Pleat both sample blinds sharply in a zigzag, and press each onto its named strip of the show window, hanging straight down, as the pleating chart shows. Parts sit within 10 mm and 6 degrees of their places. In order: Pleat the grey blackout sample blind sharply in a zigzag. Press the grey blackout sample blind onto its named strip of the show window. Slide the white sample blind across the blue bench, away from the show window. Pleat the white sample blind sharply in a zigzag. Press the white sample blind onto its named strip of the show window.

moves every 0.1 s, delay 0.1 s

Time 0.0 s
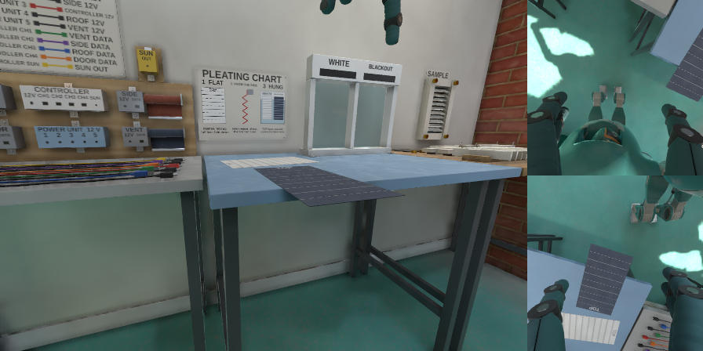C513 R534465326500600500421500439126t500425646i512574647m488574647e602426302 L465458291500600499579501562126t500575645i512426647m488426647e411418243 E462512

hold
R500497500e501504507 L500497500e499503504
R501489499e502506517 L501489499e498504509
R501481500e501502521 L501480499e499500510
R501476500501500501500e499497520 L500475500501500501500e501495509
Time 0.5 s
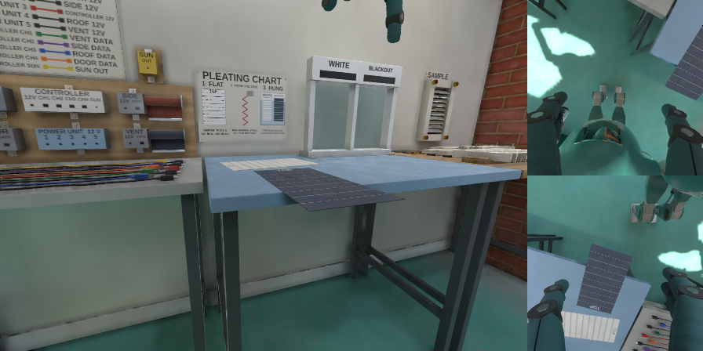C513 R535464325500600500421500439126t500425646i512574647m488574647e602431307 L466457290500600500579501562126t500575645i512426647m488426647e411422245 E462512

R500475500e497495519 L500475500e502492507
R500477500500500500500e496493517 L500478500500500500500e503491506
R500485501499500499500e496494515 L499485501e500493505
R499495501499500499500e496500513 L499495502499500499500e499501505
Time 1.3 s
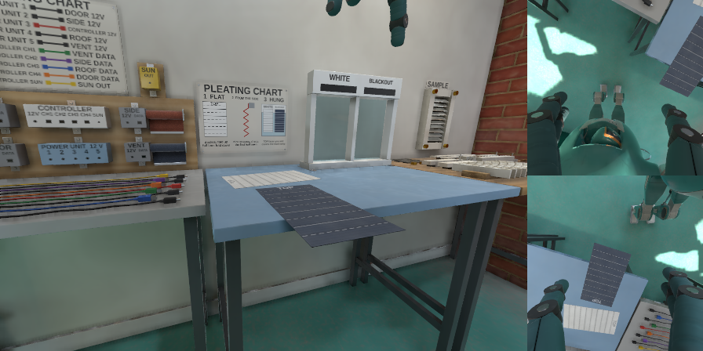C513 R535466324500600500421500439126t500425646i512574647m488574647e601441315 L466459289500600499579500562126t500575645i512426647m488426647e412431248 E462512

E501500
E516495
E545486
E579475
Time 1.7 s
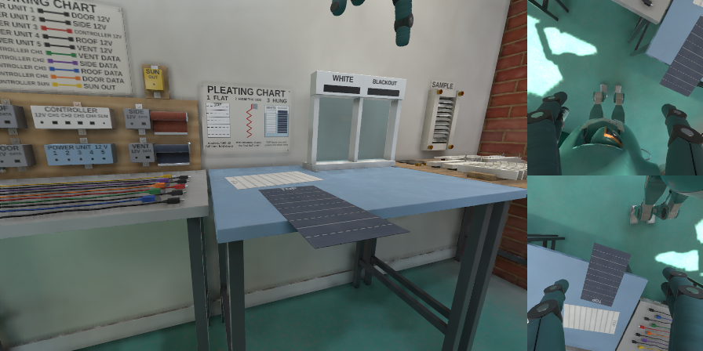C511 R541466322500600500418500443126t500425646i512574647m488574647e606441309 L470459291500600499582500557126t500575645i512426647m488426647e414431253 E466511

E605467
E614464
E604467
E575476
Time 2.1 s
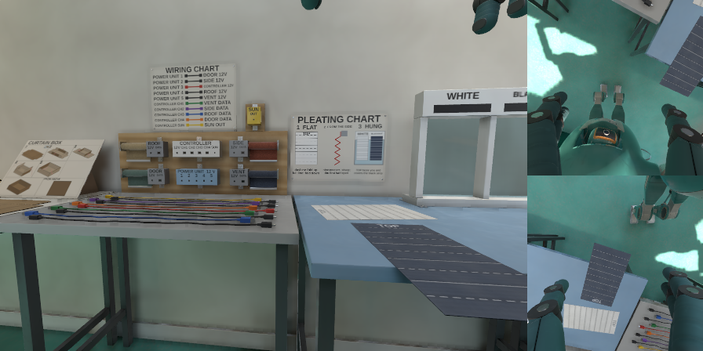C503 R578469295500600500401500485126t500425646i512574647m488574647e631444255 L501462298500600500599500515126t500575645i512426647m488426647e433434289 E492503

hold
hold
hold
hold
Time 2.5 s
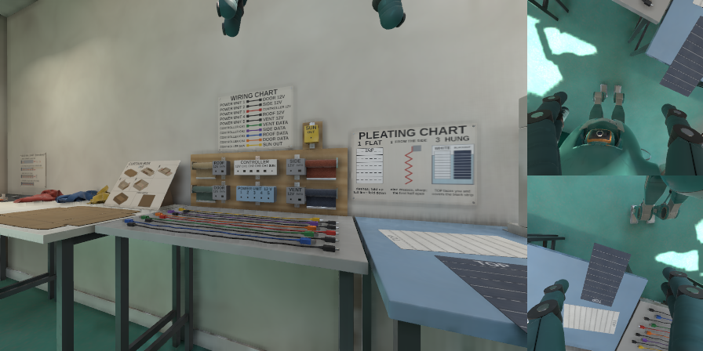C501 R587470284500600500400500500126t500425646i512574647m488574647e633445236 L511463298500600500600500501126t500575645i512426647m488426647e443435298 E500500

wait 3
B499499499
B497496497
B493492494
B489487490
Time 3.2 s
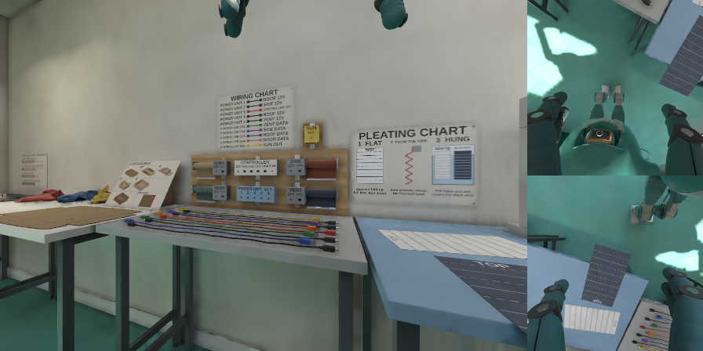C501 R587470284500600500400500500126t500425646i512574647m488574647e634445235 L511463298500600500600500500126t500575645i512426647m488426647e443435298 E500500

B485483487
B482479484
B478475481
B476472479
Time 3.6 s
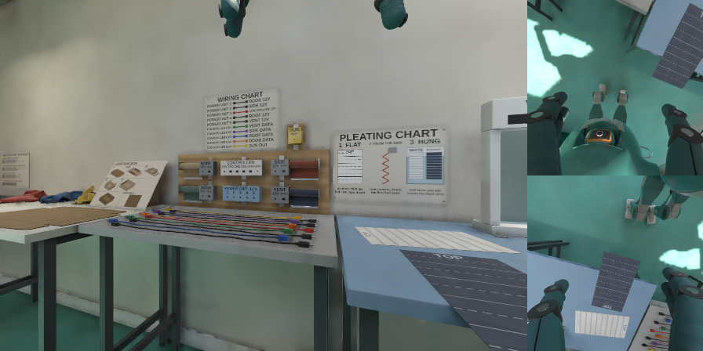C501 R587470284500600500400500500126t500425646i512574647m488574647e633445235 L511463298500600500600500500126t500575645i512426647m488426647e443435298 E500500

B473470477
B471468475
B469466473
B468464472
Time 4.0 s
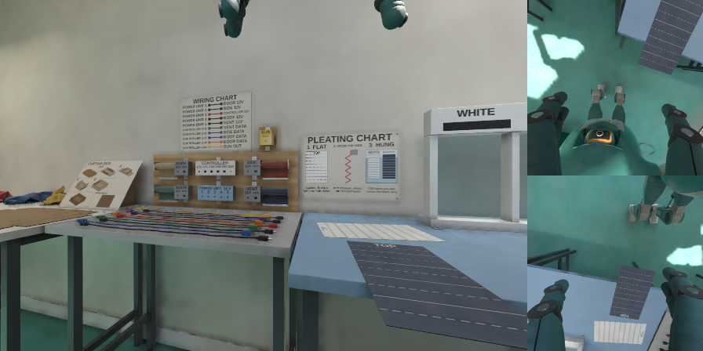C501 R587470284500600500400500500126t500425646i512574647m488574647e633445235 L511463298500600500600500500126t500575645i512426647m488426647e443435298 E500500

B468463472
B468463472
B467463471
B467464471
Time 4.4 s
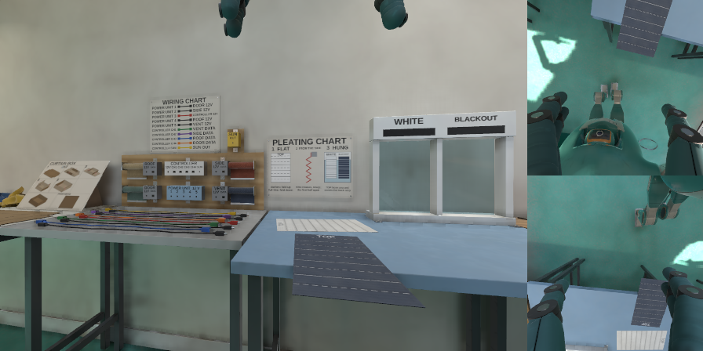C501 R587470284500600500400500500126t500425646i512574647m488574647e633445235 L511463298499600500600501500126t500575645i512426647m488426647e443435298 E500500

B468465473
B470466474
B473468476
B475471478
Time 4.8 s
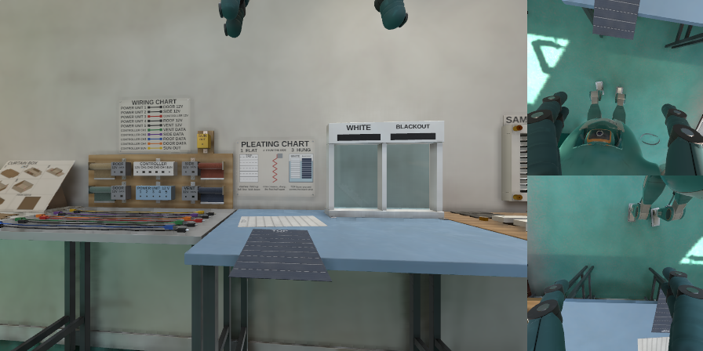C501 R587470284500600500400500500126t500425646i512574647m488574647e633445236 L511463298499600500600501500126t500575645i512426647m488426647e443435299 E500500

B477475480
B480478482
B484481486
B488485489
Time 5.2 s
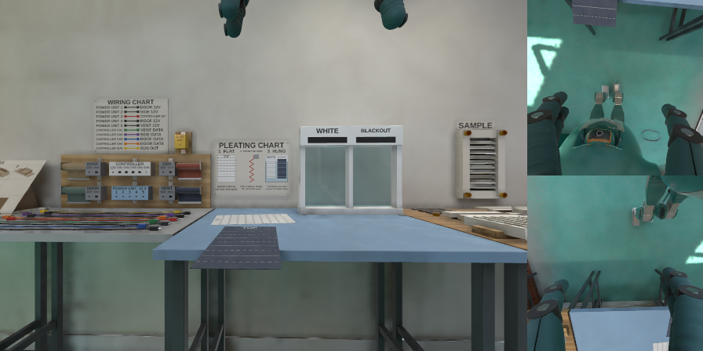C500 R587470284500600500400500500126t500425646i512574647m488574647e633445236 L511463298499600500600501500126t500575645i512426647m488426647e443435299 E500500

B491489492
B495494495
hold
hold
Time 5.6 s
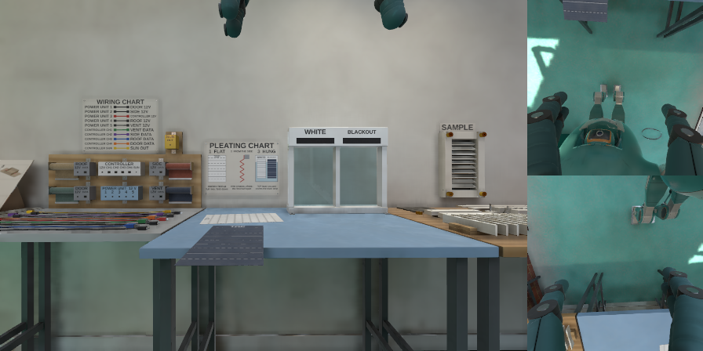C501 R587470284500600500400500500126t500425646i512574647m488574647e633445236 L511463298499600500600501500126t500575645i512426647m488426647e443435299 E500500

hold
hold
L501500499
hold
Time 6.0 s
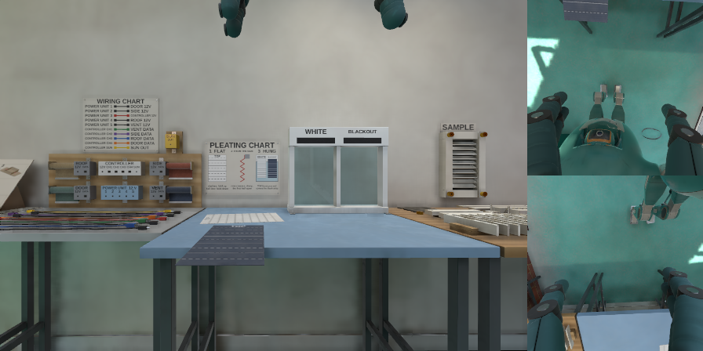C501 R587470284500600500400500500126t500425646i512574647m488574647e633445236 L511463298500600500600500500126t500575645i512426647m488426647e443435298 E500500

hold
R501500505501504502500t500501500i500499500m500499500e494484482 L497503503501498499500t500498500i500502500m500502500
R504500510502510506500t500510500i500490500m500490500e494481475 L494507506502496498500t500490500i500510500m500510500e487498499
R508500518504520511500t500512500i500488500m500488500e495486474 L489513512503493497500t500488500i500512500m500512500e476494496
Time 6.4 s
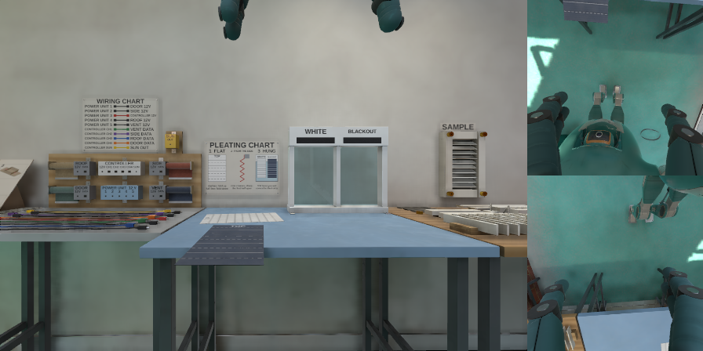C501 R588470286496600501400496507126t500428646i512571647m488571647e632441230 L509465299501600501600499503126t500572646i512429647m488429647e440435298 E500500

R510501528507528516500t500511500i500489500m500489500 L485518518504490496500t500489500i500511500m500511500e468493494
R509504537510534521500t500508499i500490499m500490499 L481525523505487495500t500492500i500511500m500511500e464503497
R505507544514537524500t500506500i500489500m500489500 L479527525506485493500t500494500i500511500m500511500
R497511549517538524500t500506500i500489500m500489500 L478530526507484493500t500494500i500511500m500511500
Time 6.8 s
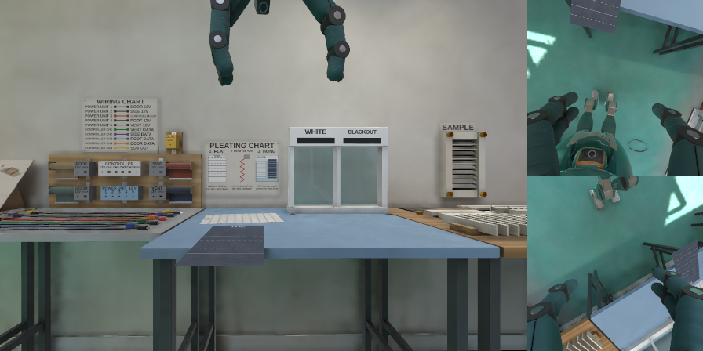C501 R590472301472593523420465548098t500441646i512556647m488556647e629437219 L502475308508599509597491521098t500559646i512444647m488444647e426436297 E500500

R488515552520536523500t500506500i500488500m500488500 L478531526507483493500t500494500i500511500m500511500
R479518552521530521500t500507500i500489500m500489500 L480532525507482493500t500493500i500511500m500511500
R474519549521524518500t500508500i500489500m500489500 L481531523507483493500t500493500i500511500m500511500
R475515536516515513500t500508500i500488500m500488500 L486524517506487494500t500492500i500511500m500511500
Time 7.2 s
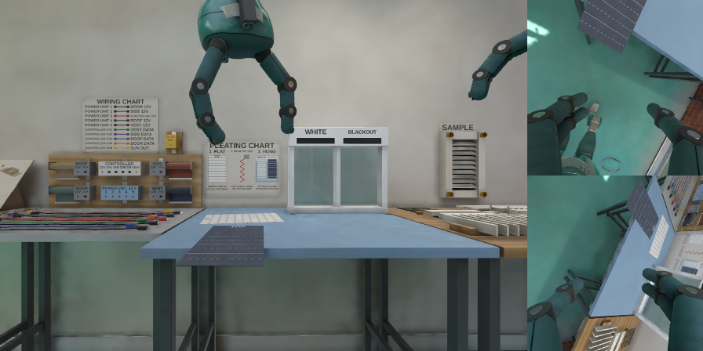C501 R583479324466571562463429560078t500448646i512543647m488543647e628435217 L493489319514596523587477543078t500552646i512457647m488457647e412444296 E500500

R479510522511507508500t500509500i500488500m500488500 L491517511504491496500t500491500i500512500m500512500
R483508516509504505500t500509500i500488500m500488500e494490512 L494513508503493497500t500491500i500512500m500512500
R485508515508503504500t500509500i500488500m500488500e493489514 L494512507503493498500t500491500i500505500m500505500
R485508516507504504500t500510500i500495500m500495500e492490517 L493512508503493497500t500491500i500505500m500505500
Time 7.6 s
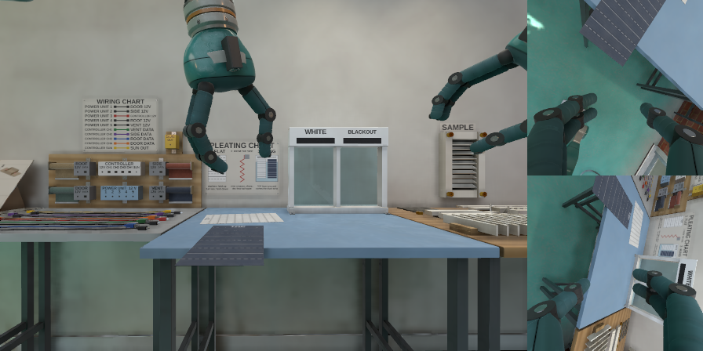C501 R576482332465558574475418552054t500459646i512529647m488529647e626431223 L490495324515594530580471552055t500542646i512469647m488469647e407448296 E500500

R484508515507503504500t500512500i500495500m500495500e496496519 L494512508503494497500t500489500
R484508513506500504500t500512500e507511519 L494513507503494497500t500497499i500504499m500504499
R486506512506499504500t500503499i500496499m500496499e519531519 L495512506503493497500t500487497i500512497m500512497
R487506513507500504500t500513496i500488497m500488497e523542521 L495513507502493497500t500497499i500502499m500502499
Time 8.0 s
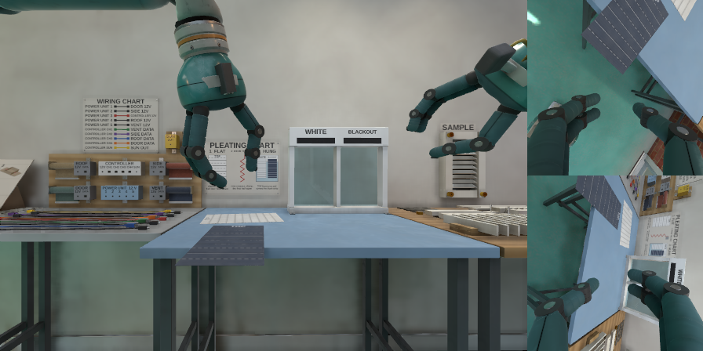C501 R569485338463549579481413545037t500471646i512524647m488524647e629436231 L487500327517592535573464559041t500533645i512474646m488474646e404451295 E500500

R486506514507500503500t500503499i500498499m500498499 L495512507502494498500t500487497i500508498m500508498
R486505514507500503500t500513497i500492498m500492498 L495512507503494498500t500501501i500495501m500495501
R479507517508497504500t500499502i500505502m500505502 L493518509504490496500
R466512525512491507500i500505501m500505501e508569541 L490528514506485493500e491514499
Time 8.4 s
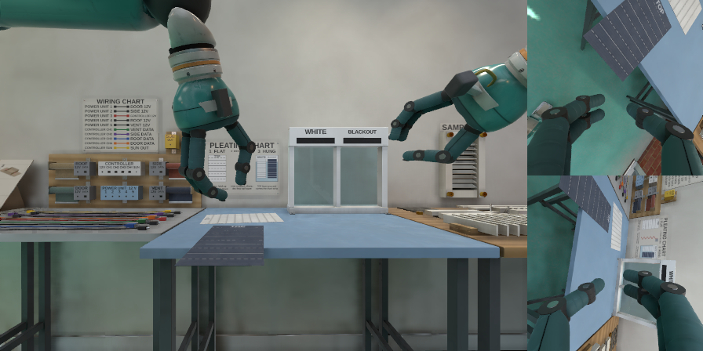C501 R561488345459538583485408535021t500480643i512518645m488518645e636455242 L485506330516590541564459565035t500527645i512475646m488475646e402455295 E500500

R460513528514487508500e501569542 L489533515507483493500i500497501m500497501e494508499
R466509521511484506500e495544529 L492527512506486494500e497516502
R475504512507484505500e494518519 L495519507505489495500
R478502509506483505500 L496518505504490496500
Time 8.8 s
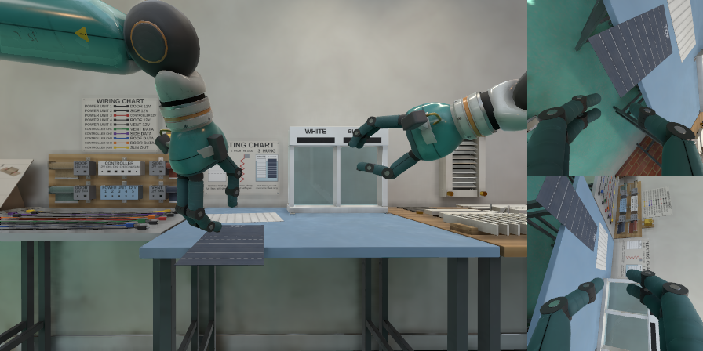C501 R545491353438520576489402517031t500476646i512524646m488524646e635475256 L481518336514584552545448572039t500529645i512472647m488472647e399461295 E500500

R478502510506483505500 L496518506504490496500
R483500509505485505500 L497517506504491496500
R488498505503486504500e491480515 L498514504503493497500
R492497501501487503500 L498512502503494498500
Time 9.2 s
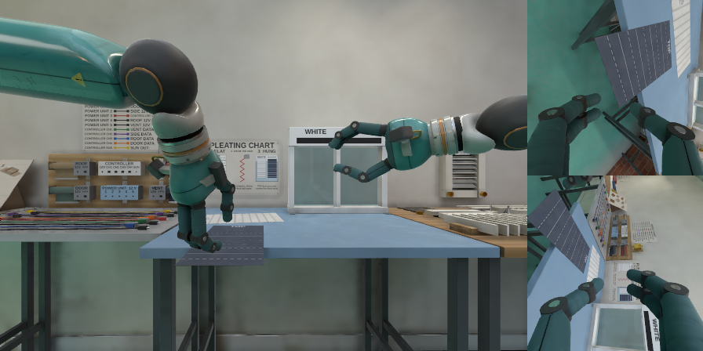C501 R537490356421510561493401508031t500476646i512524646m488524646e631469264 L480525338511580558533442574040t500529645i512472647m488472647e400467296 E500500

R492498500500487503500 L498512502503494497500
R492497501500487503500 L498512503503493497500
R492498501500486502500e492502514 L498512504503493497500e502508502
R491497501501486502500e492508514 L499512504502494498500
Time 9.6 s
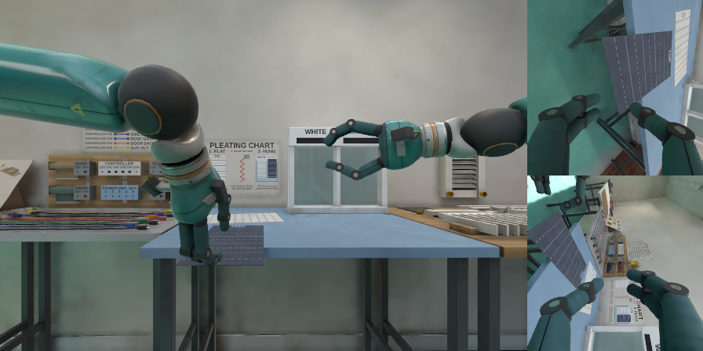C501 R534489356410507543495400506031t500476646i512524646m488524646e627467270 L479530339508577563523437574040t500529645i512472647m488472647e401472297 E500500

R491494500500482504500e487511521 L499517504503491497500
R489490498498473506500e477509532 L498526505506486494500
R490489496497472505500 L498527505506486494500
R493492496498479503500 L499520504504490496500
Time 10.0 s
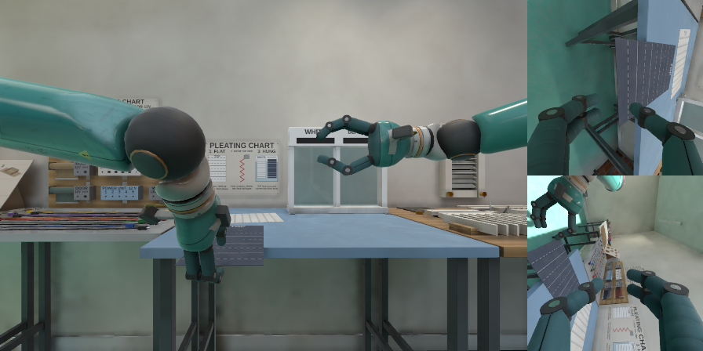C501 R529486354401502510499400508031t500476646i512524646m488524646e619471281 L478539341502572569505431572040t500529645i512472647m488472647e404480298 E500500

R497495497499488502500 L500511501503494497500
R499497498 L500504500
hold
hold
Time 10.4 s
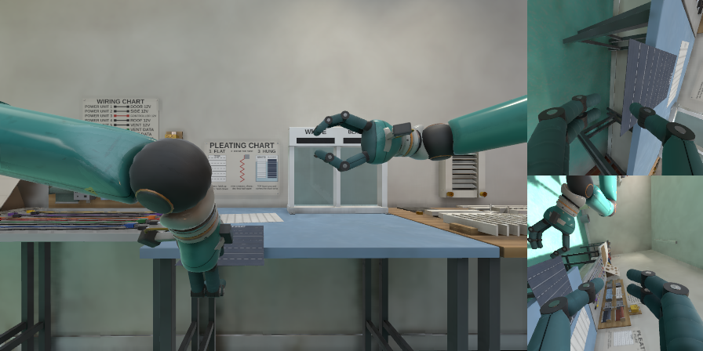C501 R528485353400500500499400509031t500476646i512524646m488524646e615471285 L478542342501570571500429570040t500529645i512472647m488472647e405484299 E500500

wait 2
L498503506t500495500i500505500m500505500
L496507512500499500500
L496508517i500505500m500505500
L498507519t500496500i500505500m500505500
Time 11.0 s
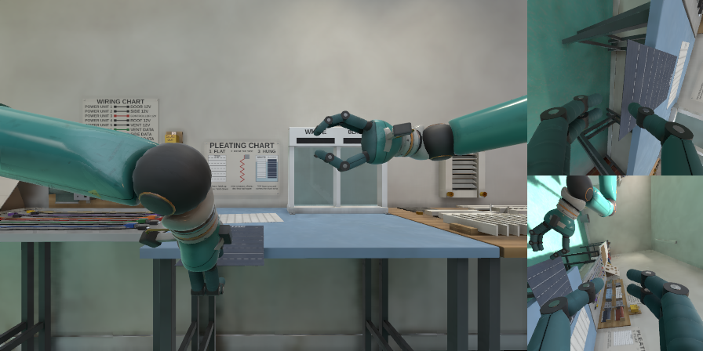C501 R529485353400500500500400509031t500476646i512524646m488524646e615471285 L477544345500571571499429571032t500525645i512476647m488476647e405485298 E500500

L500505517t500496500i500505500m500505500
L500503513t500496500i500505500m500505500
L500501509t500496500i500505500m500505500
L500500506t500496500i500505500m500505500
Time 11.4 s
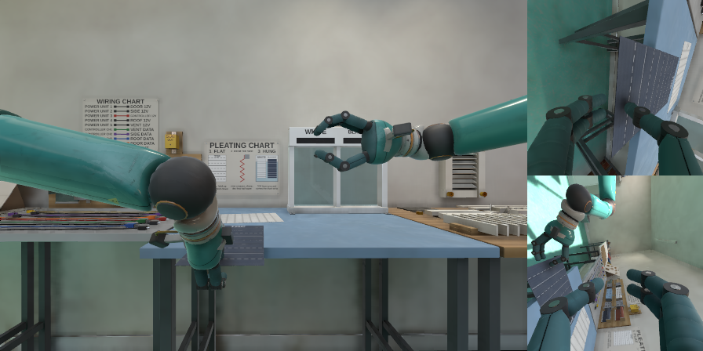C501 R529485353400500500500400509031t500476646i512524646m488524646e615471285 L476546352500571571499429571022t500521645i512481647m488481647e405486299 E500500

L500500503t500496500i500505500m500505500
Lt500496500i500505500m500505500
Lt500496500i500505500m500505500
Lt500496500i500505500m500505500
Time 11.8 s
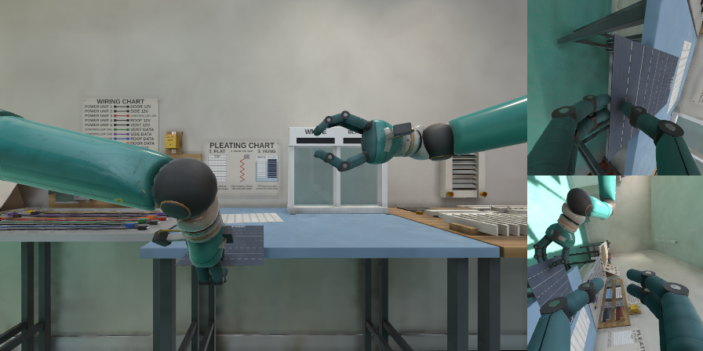C501 R529485353400500500500400509031t500476646i512524646m488524646e615471285 L477546353500570571499429570012t500516645i512487647m488487647e406486299 E500500

Lt500496500i500505500m500505500
Lt500496500i500506500m500506500
Lt500498501i500506500m500506500
L500499500t500488495i500509496m500509496
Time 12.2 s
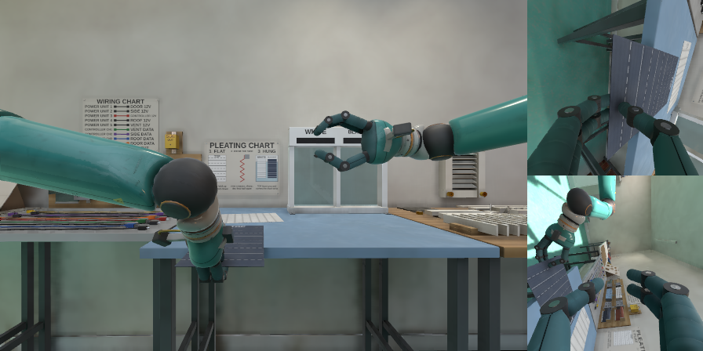C501 R529485353400500500500400509031t500476646i512524646m488524646e615471285 L477546353500570571499429570003t500512646i512492647m488492647e406486299 E500500

L500493500t500476486i500517490m500517490
L500484499t500468478i500523485m500523485e501486502
L500469498i500521487
L500455497t500470480i500522488m500522488
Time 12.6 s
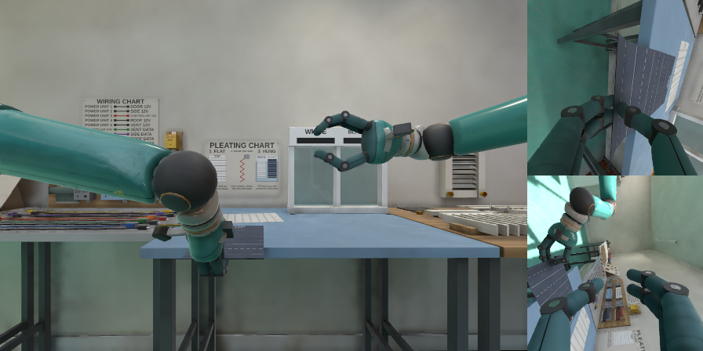C501 R529484353400500500500400509031t500476646i512524646m488524646e615471285 L477541353500570571499429570000t500508644i512497645m488496645e405480299 E500500

L501443495
L501436493e496464497
L501434491501500501500e497461496
R499500500 L501434489e499462495
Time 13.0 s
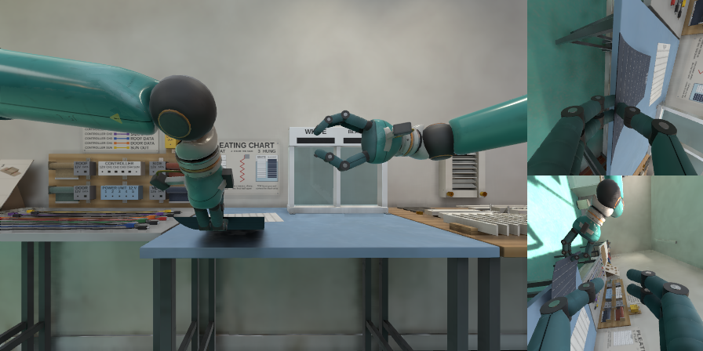C501 R529484353400500500500400509031t500476646i512524646m488524646e615471285 L477516351500570571499429570000t500508644i512497645m488496645e403466298 E500500

R493502500 L502435486e500463494
R485501500 L502434485
R473503500 L502441485500500500500
R465505500 L501450487
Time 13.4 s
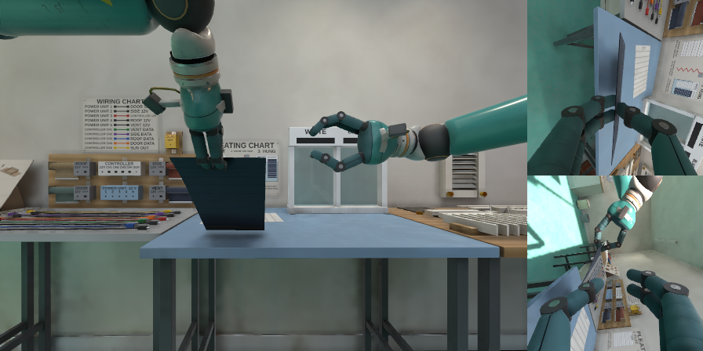C501 R524485353400500500500400509031t500476646i512524646m488524646e613472287 L478488345500570572500428570000t500508644i512497645m488497645e404451295 E500500

R468504500 L500465491
R479502501499500500500 L500479495
R490501501 L501491498
L501497499
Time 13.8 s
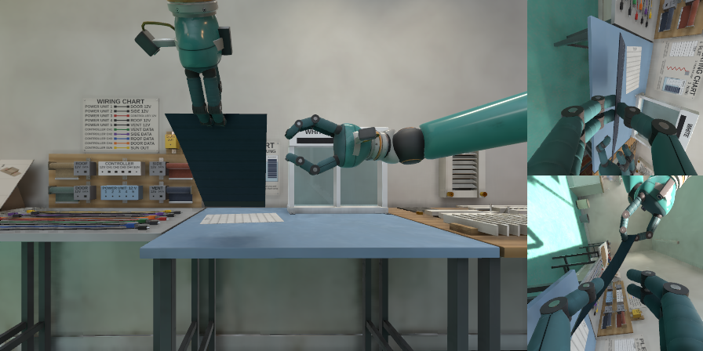C501 R512487353400500499500400510031t500476646i512524646m488524646e609474290 L478474341500570572500428570000t500508644i512497645m488497645e405446293 E500500

hold
hold
hold
R497500500493501503500t500505500i500496500m500496500
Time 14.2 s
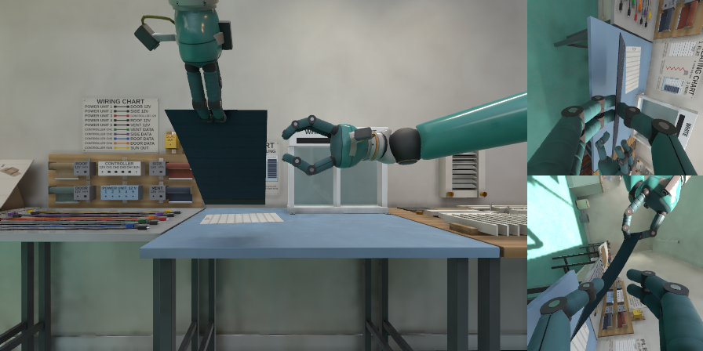C501 R512487353400500500500400510031t500476646i512524646m488524646e609474290 L478474341500570572500428570000t500508644i512497645m488497645e405446294 E500500

R494499501484502506500
R490499502475502509500t500505500i500496500m500496500
R488499502470503510500t500505500i500496500m500496500
R488499502471503509500t500505500i500496500m500496500
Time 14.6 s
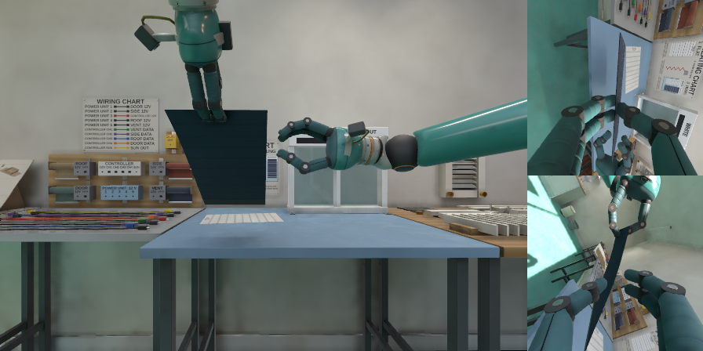C501 R508486354401489506513412546020t500482646i512519646m488519646e609477291 L478474341500570572500428570000t500508644i512497645m488497645e405446293 E500500

R489499501477503508500t500505500i500496500m500496500
R487500500487502505500t500505500i500496500m500496500
R485500500t500505500i500496500m500496500
R488500500499500500500t500505500i500496500m500496500
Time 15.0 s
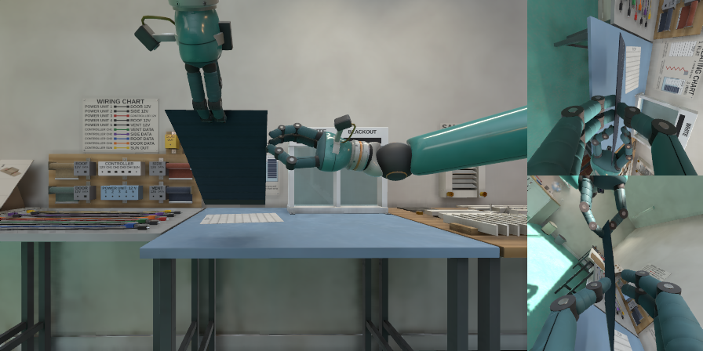C501 R503485354402485511519422560011t500487646i512515646m488515646e607479292 L478474341500570572500428570000t500508644i512497645m488497645e405446294 E500500

R493500500t500505500i500496500m500496500
Rt500505500i500496500m500496500
Rt500505500i500496500m500496500
Ri500496500m500496500
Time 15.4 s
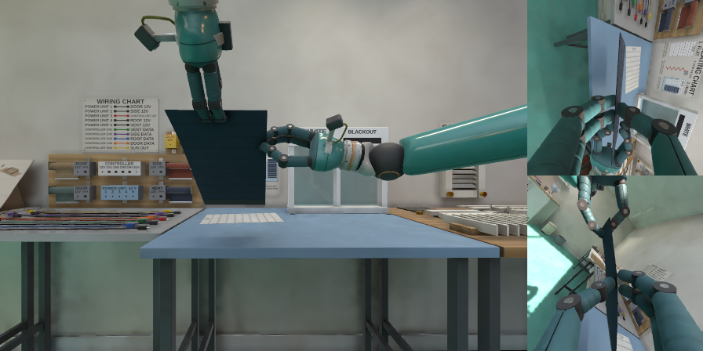C501 R501485354402485511518422560001t500493646i512511646m488511646e607479292 L478474341500570572500428570000t500508644i512497645m488497645e405446294 E500500

Ri500496500m500496500
Rt500502499i500499500m500499500
Rt500514493i500491496m500491496
Rt500526483i500482490m500482490 Lt500477486i500516492m500516492
Rt500533476i500475485m500475485 Lt500492496i500506497m500506497
